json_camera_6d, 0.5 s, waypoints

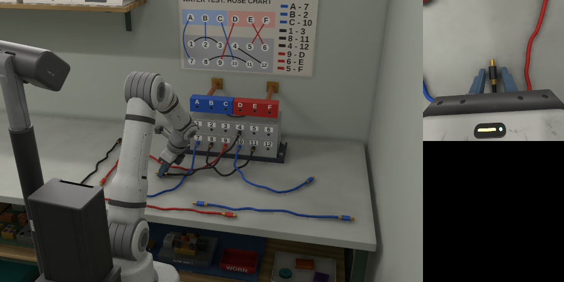R -182 115 1769, -41 73 55, 40 -40 82, 32. Base. Camera 1739, -1 -90 -44
{"arm": {"position": [-0.182, 0.115, 1.769], "rotation": [-0.820, -0.557, 0.127, 0.400, -0.401, 0.824], "gripper": 0.032}, "base": [0.000, 0.000, 0.000]}

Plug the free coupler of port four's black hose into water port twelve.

{"arm": {"position": [-0.182, 0.119, 1.771], "rotation": [-0.820, -0.558, 0.126, 0.401, -0.403, 0.823], "gripper": 0.000}, "base": [0.000, 0.000, 0.000]}
